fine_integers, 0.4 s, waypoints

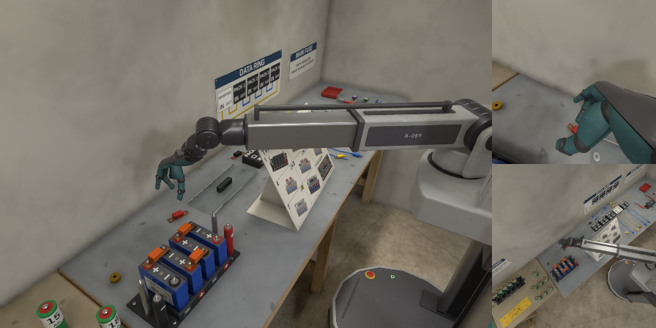R 749 534 166, -4 32 -95, 100 -4 -5, 52, tips 15 3 124, 20 94 122, 5 47 106, -8 31 78, -18 32 70. Base. Camera 139 1043 762, 46 -70 -55, -84 -55 0
74850,53370,16635,-20709,-19745,-2894,5226,1496,342,12404,1975,9439,12157,502,4697,10643,-844,3114,7803,-1762,3206,6953,0,0,0

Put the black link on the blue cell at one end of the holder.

74852,53378,16632,-20663,-19835,-2866,6525,1494,-931,12230,1558,10382,11847,623,3683,8740,-865,3093,7687,-1752,3201,6988,-1,-18,0
